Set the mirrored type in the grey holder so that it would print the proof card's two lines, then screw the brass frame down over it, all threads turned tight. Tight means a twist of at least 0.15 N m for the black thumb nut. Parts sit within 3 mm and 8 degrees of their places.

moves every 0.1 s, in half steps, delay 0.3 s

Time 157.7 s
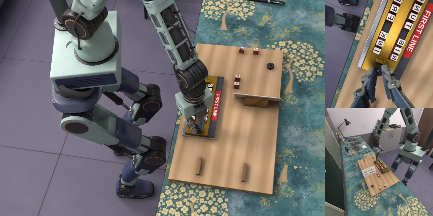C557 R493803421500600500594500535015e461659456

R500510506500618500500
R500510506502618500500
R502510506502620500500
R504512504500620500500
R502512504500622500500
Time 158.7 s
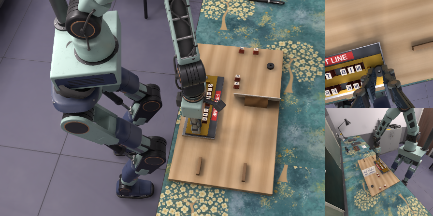C557 R493803422500600500471500404015e475666475

R500492500500440500500
R500494498500400500500
R502498498500390500500e470474462
R498500500498388500500
R494500500498392500500
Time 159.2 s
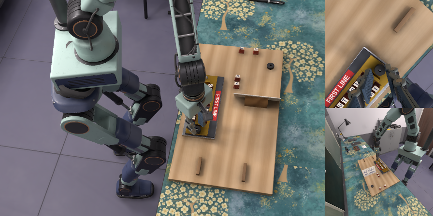C557 R493802422500600500433500426032e477668480

R494500500500392500500
R498500498500390500500
R500500496500390500500
R500500496500392500500
R500500496500392500500
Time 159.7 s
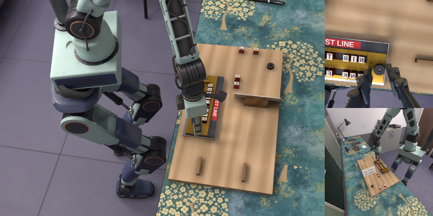C557 R492802422500600500529500404032e470662470

R502498496498390500500
R504500496498390500500
R504500498500400500500
R502500498500438500500
hold
